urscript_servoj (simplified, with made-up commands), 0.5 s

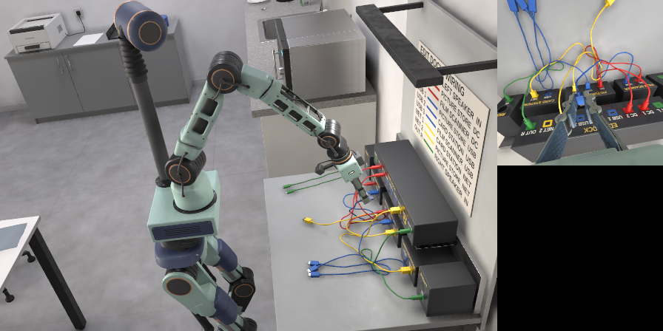R joints 17 26 9 110 8 24 -24, 585 -52 200, 37 7 -92, -14 99 1, 17. Torso joints 398. Base. Camera 313 -1231 1160, -6 83 -55, 99 -2 -13
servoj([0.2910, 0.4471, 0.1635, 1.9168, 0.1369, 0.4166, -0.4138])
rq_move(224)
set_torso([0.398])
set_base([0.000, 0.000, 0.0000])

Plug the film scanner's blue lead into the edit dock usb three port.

servoj([0.1387, 0.5275, 0.0249, 1.7876, 0.0848, 0.4366, -0.1865])
rq_move(255)
